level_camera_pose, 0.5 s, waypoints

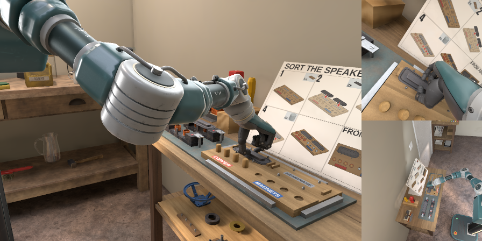R 206 313 714, 1 100 1, 89 -1 46, 7, tips 18 31 107, 18 61 109, 6 45 63, -10 43 56, -22 42 51. Base. Camera 334, 0 28 96, 100 0 0
R551578429501600501589499546007t500500500i500500500m500500500r500500500l500500500 B500500500

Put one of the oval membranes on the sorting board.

R552578428501600500589499546015t500494500i500506500m500500502r500500501l501499501
